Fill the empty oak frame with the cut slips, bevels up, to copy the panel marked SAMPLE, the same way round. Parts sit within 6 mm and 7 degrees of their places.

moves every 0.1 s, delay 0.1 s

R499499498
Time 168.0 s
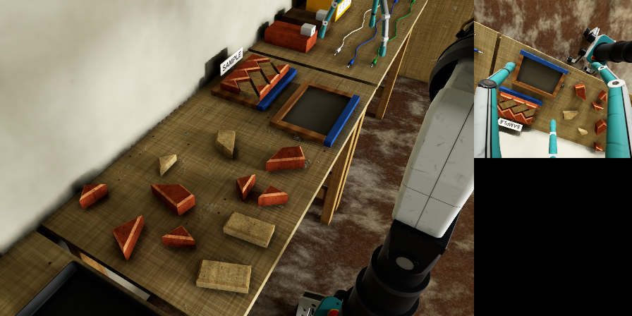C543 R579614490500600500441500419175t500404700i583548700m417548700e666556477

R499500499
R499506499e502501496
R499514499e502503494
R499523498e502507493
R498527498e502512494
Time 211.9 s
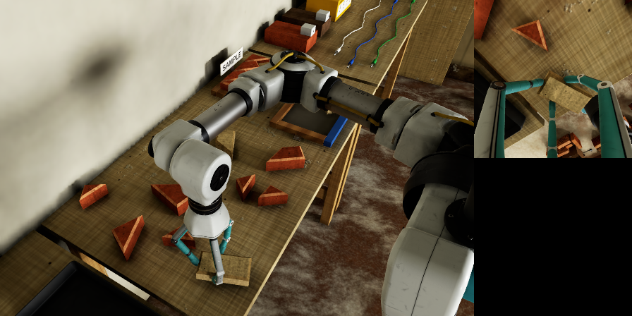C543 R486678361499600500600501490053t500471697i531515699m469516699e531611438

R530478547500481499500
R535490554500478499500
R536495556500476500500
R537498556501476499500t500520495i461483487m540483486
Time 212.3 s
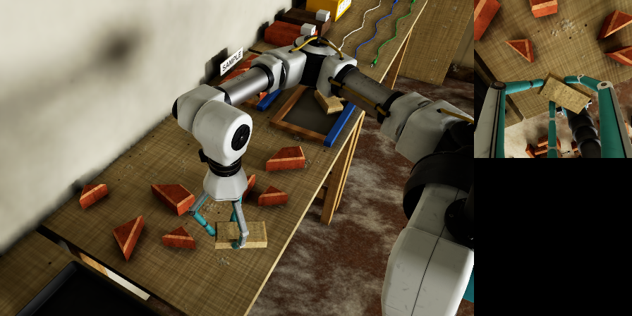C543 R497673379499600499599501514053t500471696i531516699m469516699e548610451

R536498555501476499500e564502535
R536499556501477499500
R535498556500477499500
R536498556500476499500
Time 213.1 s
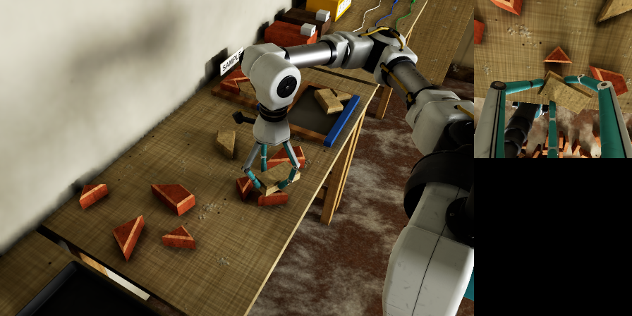C543 R521673418499600499576501565053t500472696i531516699m469516699e594613467

R536498556501476499500e567500499
R536498556501476499500e564499495
R536498556501476500500e563500492
R535497556501476500500e557500489
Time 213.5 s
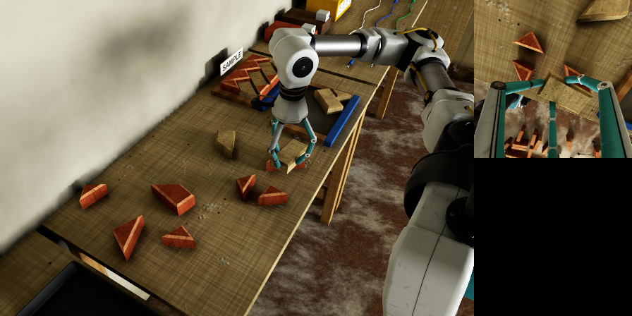C543 R533673438500600499555501583053t500472696i531516699m469516699e616613466

R535497556501476500500
R536497556501476499500
R537498555501476499500
R536498556501476500500t500518496i460485486m540484486
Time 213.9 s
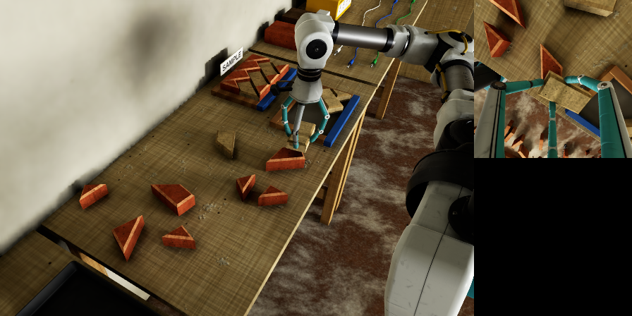C543 R545673457500600499530501595053t500472696i531516699m469516699e633613462

R535498556501477500500
R536498556501477500500
R536498556501476500500i461485487m539485487
R535497554501476500500t500517496i462486487m538486487
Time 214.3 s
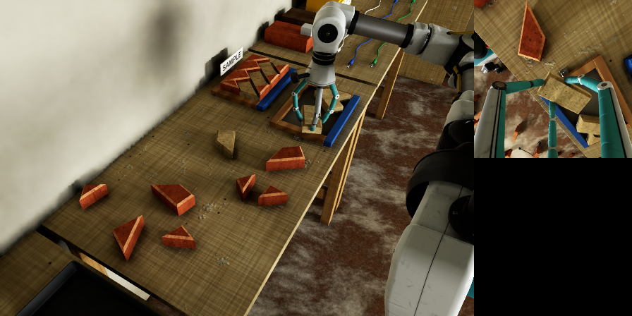C543 R557673477500600499503501600053t500472697i531517699m469517699e644613458

R534498552501478500500t500516497i463487488m538486488
R529499545501481499500
R524501537501484499500t500515497i464487489m537487489
R516505524502489500500t500513497i465488489m536488489
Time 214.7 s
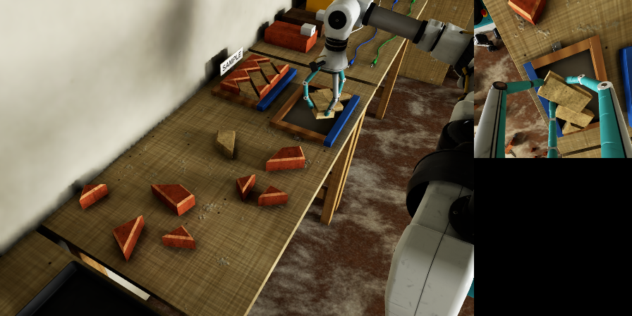C543 R568674494500600498479502598053t500472697i531517699m468517699e647613456

R509508512502494500500t500512497i467489490m534489490
R503507502t500511497m533489490
Ri468490491
Rt500510498m532490491
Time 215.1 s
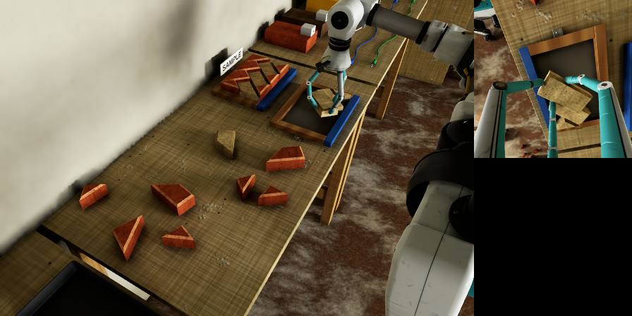C543 R570677497500600499474501597054t500472697i531517699m469518699e648613455

R500497498i469490491
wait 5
R500496498
Rt500509498i469491491
hold
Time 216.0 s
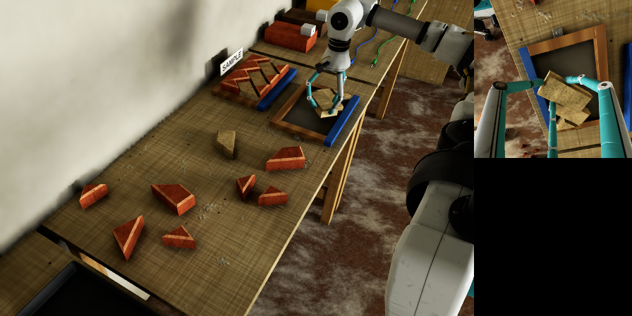C543 R570677497500600500474501597054t500472697i531517699m469518699e648613455

hold
R500498499
R499500499502500501500
R499502499504499502500
R499503499
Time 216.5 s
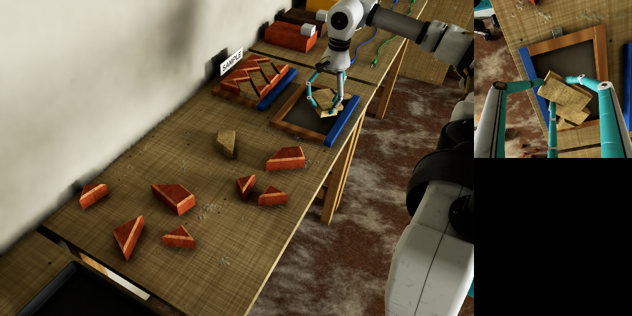C543 R570677497500600500474500597054t500472697i531517699m469518699e649613455

R500504499503499501500
R500505499
R500505499
R500505498
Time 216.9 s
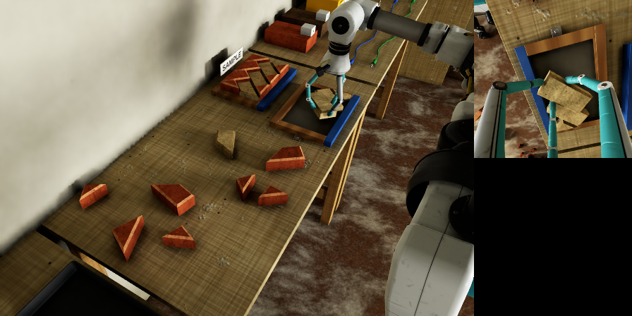C543 R569679498499600503473497596054t500472697i531517699m469518699e650613454

R501504498
R500504498t500508499i468491491m532491491
R500504499
R500505499
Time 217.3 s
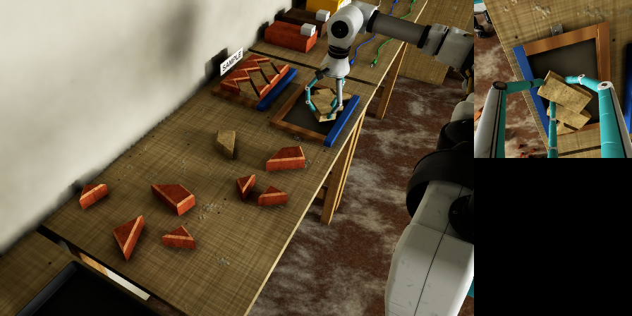C543 R569682498499600503473497596054t500472698i531517699m469518699e650613454

R500505499i468492491
R500505498t500508498i469492491m531491491
R500504498t500507498m531492491
R500504498i470493492m530492492
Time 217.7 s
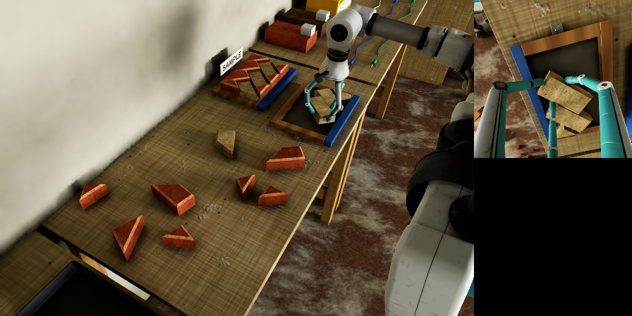C543 R569684498499600503473497596054t500472698i531517699m469518699e650614454

R500504498
Rt500508499i466490490m534490490
R501500498
Ri467491490m533491490
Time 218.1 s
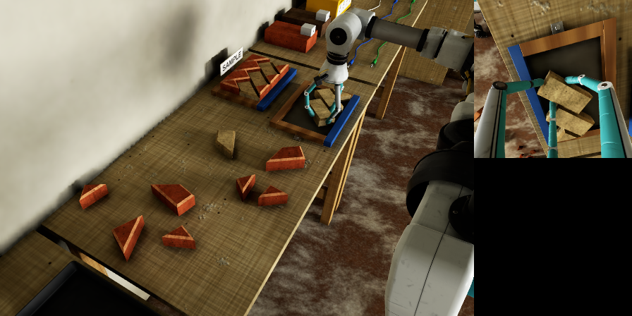C543 R569686498499600503473497596054t500472698i531518699m468518699e650614454

Ri468491491m532491491
Rt500507498i469492491m531492491
R500499499t500505499i477493494m523493494
Rt500502500i492498499m508498499
R500498499t500499500i501500500m499500500
Rt500499500i501501500
Rt500498500i501501500m499501500
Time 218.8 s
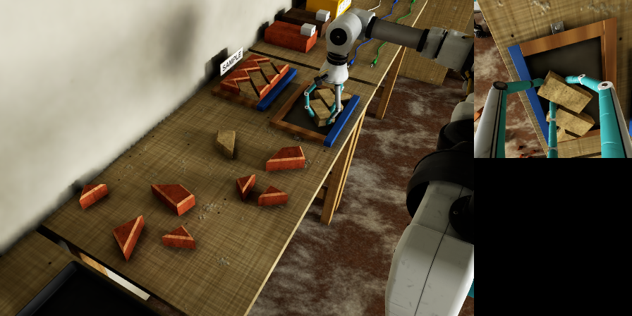C543 R569686498499600503473497596059t500470698i534519699m466519699e650614454

Rt500498500i501501500m499501500
Rt500492501i504503500m496503500
Rt500489501i507505500m494504500
Rt500490501i505504500m495503500
Ri501501500m499501500
R500496498t500497500
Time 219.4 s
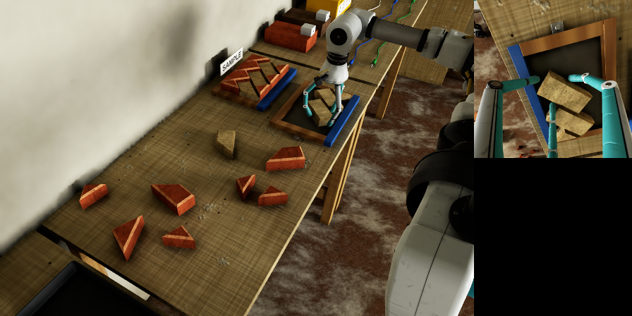C543 R569686498499600503473496596075t500458699i540523699m462521699e650614454

R500487498
R497476497500502500500
R483471492499507500500
R467473485499513500500
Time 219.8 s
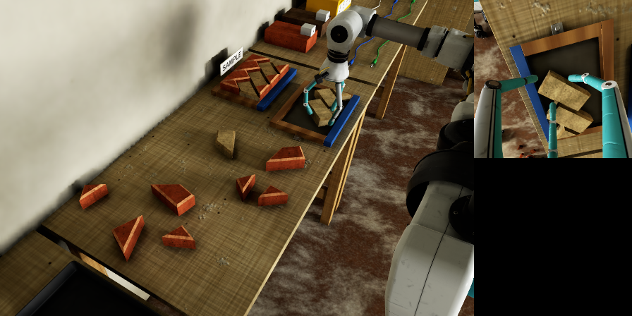C543 R569682497499600503474496597075t500456699i538522699m462522699e649613455

R453482479499518500500
R448489477499521500500e463502518
R446495476499522500500e458500518
R446497476499523500500
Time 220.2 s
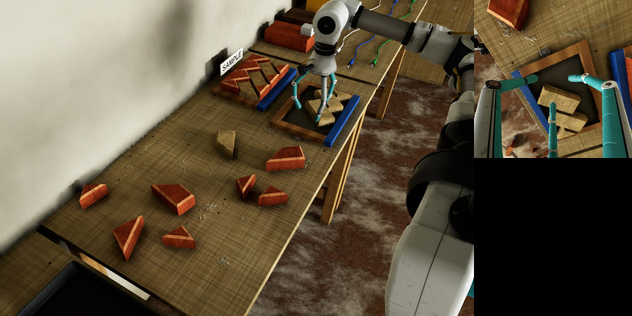C543 R556676492499600502492498600075t500456699i538522699m462522699e640614459

R445498476500523500500
R446498476500523501500
R446499476500522501500
R446499476499522501500
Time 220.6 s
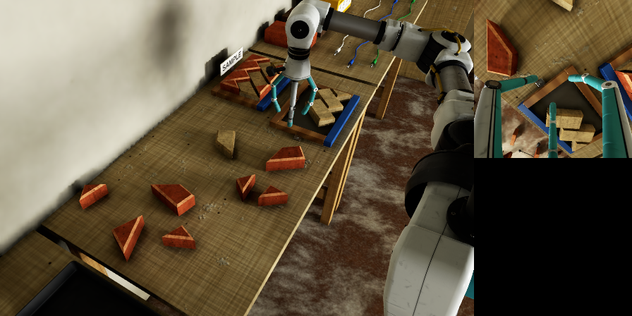C543 R535676483500600502522498598075t500456699i538522699m462522699e620614466

R446499475499522501500
R446498476499522501500e449499505
R446498476499522500500
R446498476500522500500
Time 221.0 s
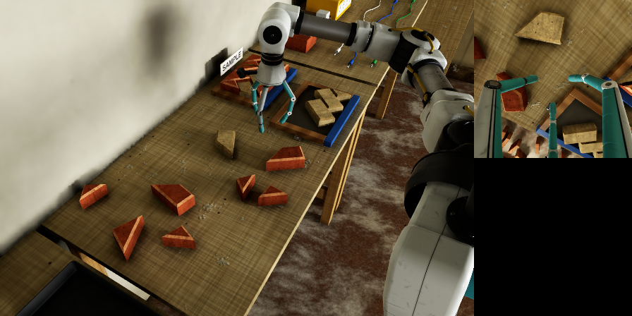C543 R517676475500600500546500589075t500456699i538522699m462522699e603614468

R448499476500522500500
R451499478500521501500
R457499480500518501500
R465501484500514501500
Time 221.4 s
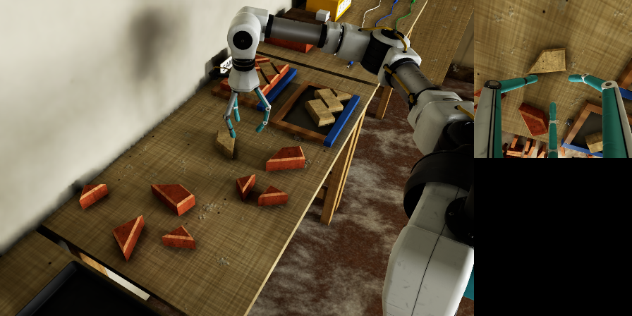C543 R499676468500600500567500574075t500456699i538522699m462522699e586614466

R477505488500509500500
R488509493500505500500
hold
R500504499
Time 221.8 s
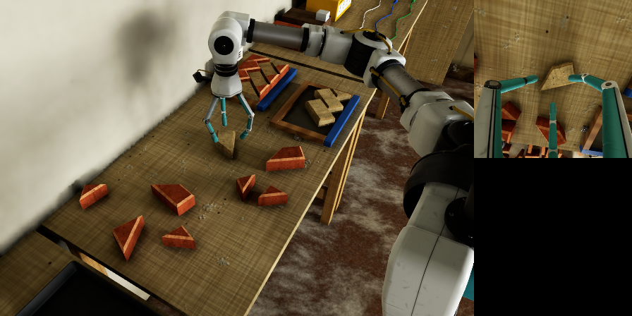C543 R491678464500600500575500566075t500456699i538522699m462522699e580615465

hold
hold
hold
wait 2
Rt500508501i519511500m507496500
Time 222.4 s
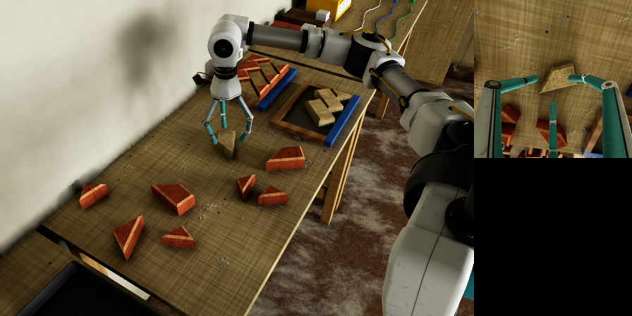C543 R491679464500600500575500566075t500456699i538522699m462522699e580615465

hold
Ri519511499
Rt500502500i512507500
Ri509505500
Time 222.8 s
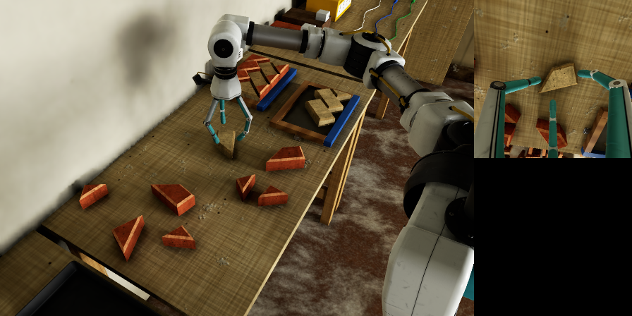C543 R491679464500600500575500566082t500464700i560535699m469518699e580615465

Ri507504500
Ri506503500
hold
hold
hold
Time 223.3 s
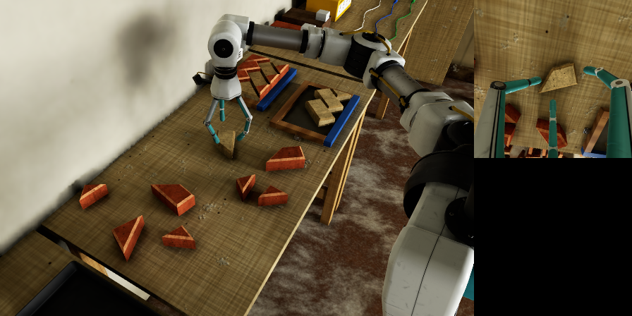C543 R491679465500600500575500566089t500464700i570540699m469518699e580615465

R500505498
R499512497
R499518497501501500500
R499519498
R500516498
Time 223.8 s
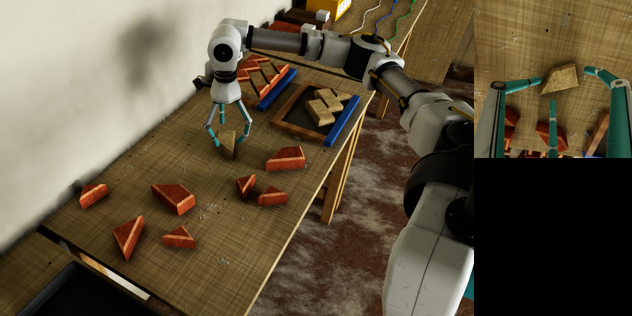C543 R491683464500600500575500566089t500464700i570540699m469518699e580618465

R501512499
R501507499
R500503499
hold
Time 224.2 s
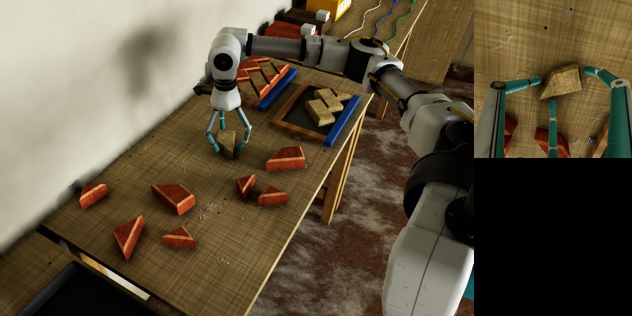C543 R491688464500600500576500566089t500464700i570540699m469518699e580619465

hold
hold
Rt500513500i491495500m510494500
Rm512493500
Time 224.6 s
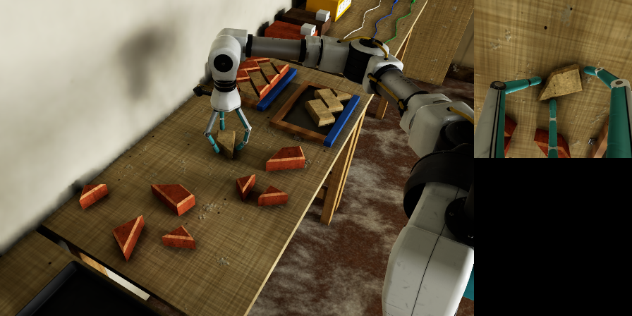C543 R491688464500600500575500566084t500467700i568539700m471517699e580619465

Rt500513500i491495500m512493500
Ri495497500m508496500
Rt500508499i492496500m513493499
Rt500512498i488494500m514492498
Rt500515496i486492500m516490496
Rt500517495i484491501m517489495
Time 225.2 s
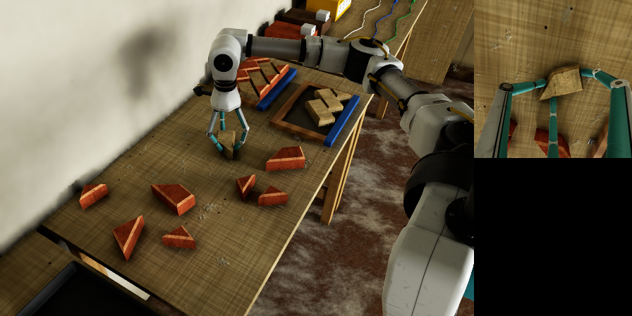C543 R491688464500600500575500566067t500477701i561536699m478513702e580619465

Rt500518494i482489501m517488494
Rt500519494i482488501
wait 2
R501487499
R503474500
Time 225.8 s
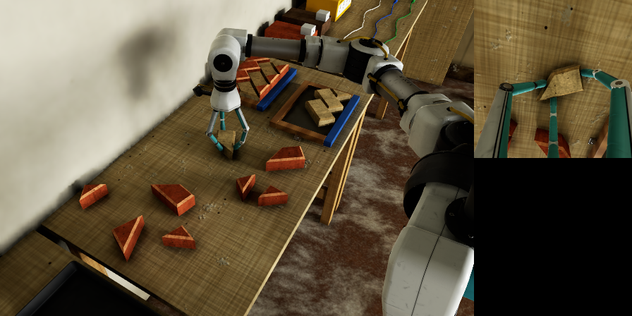C543 R491688464500600500576500566066t500478700i561536699m478514701e580619465

R512460503500498501500
R526455506500496501500
R543464511500494500500
R556477516500493500500e553491506
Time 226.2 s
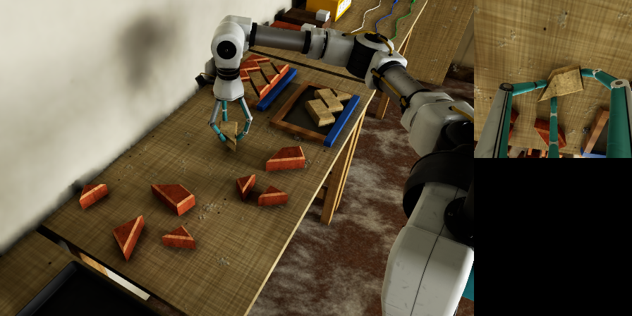C543 R496676466499600500574500567066t500479700i562536699m479515701e587614467

R564490518500491500500
R567496519500491500500
R567498519500491499500
R566498519500491499500
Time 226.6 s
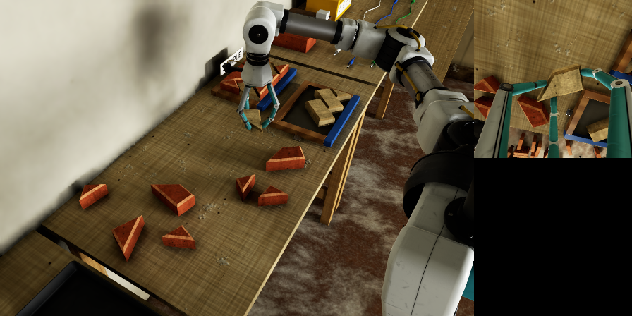C543 R517673473499600500567501575066t500479700i562536699m479515701e609613467

R566498519500491499500
R566497519500491500500
R565498518500491499500
R562498518500492499500
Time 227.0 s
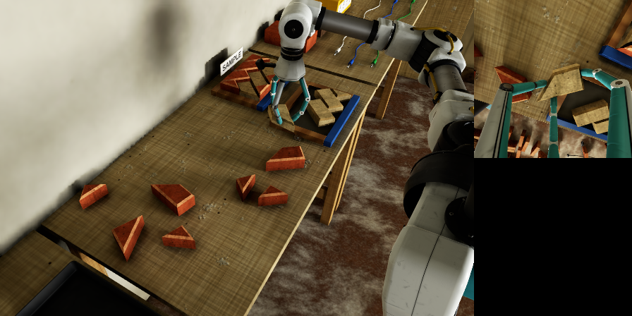C543 R540673480499600500558501581066t500479700i562536699m479515701e630614463

R555501515500493499500
R545503512500494500500
R529507507
R515510503
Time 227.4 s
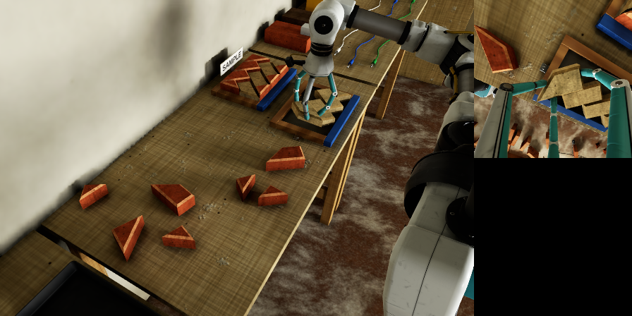C543 R558674485499600500551501586066t500479700i562536699m479515701e643614458

R504509500
R501504499
hold
hold
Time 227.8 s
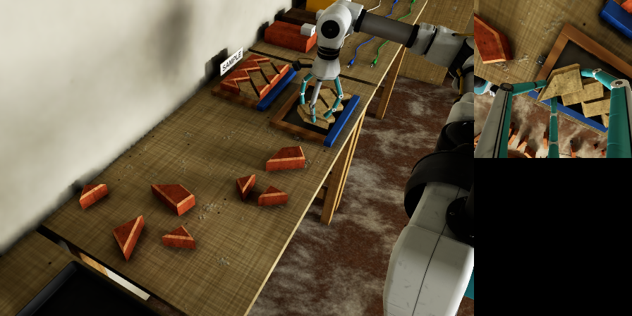C543 R560677486499600500551501586066t500479700i562536699m479515701e645614457

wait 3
R499498499501500499500
R497498498502501497500
R497500498503501496500
R497502497
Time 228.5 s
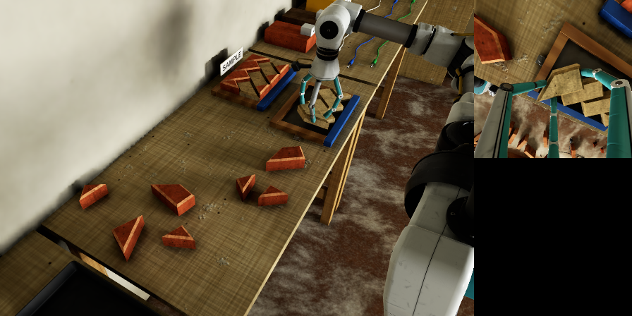C543 R560677486502600501551498586066t500479700i562536699m479515701e643614458

R499504498
R500505498
R501505499
R500505498
